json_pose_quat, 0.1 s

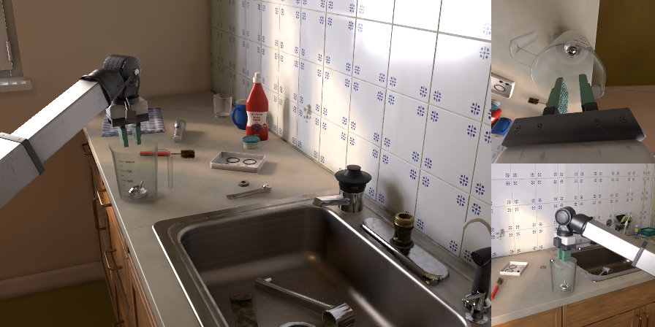R 192 836 163, 1 4 -100, -73 -68 -3, 22. Camera 813 -348 603, -24 90 -36, 97 25 0
{"arm": {"position": [0.192, 0.836, 0.163], "rotation": [0.019, -0.917, 0.398, 0.001], "gripper": 0.022}}

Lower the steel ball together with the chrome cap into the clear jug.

{"arm": {"position": [0.190, 0.827, 0.205], "rotation": [0.079, -0.914, 0.397, 0.008]}}
